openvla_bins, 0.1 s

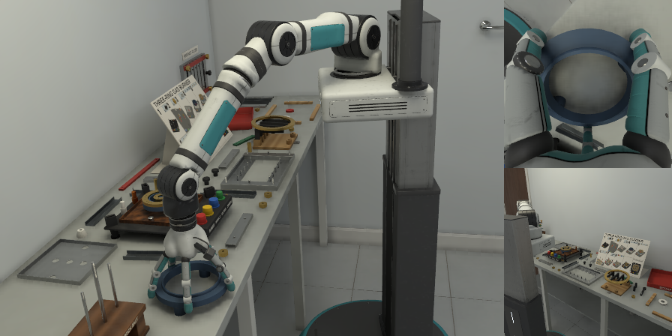R -139 265 1271, 8 92 37, -96 -4 29, 158, tips 0 -95 144, 91 -29 144, 55 75 145, -55 75 145, -89 -29 145. Base. Camera 735, -8 -92 -37

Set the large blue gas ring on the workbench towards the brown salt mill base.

128 128 128 128 128 128 255 128 126 126 131 127 126 130 131 126 126 131 126 125 127 126 128 128 128
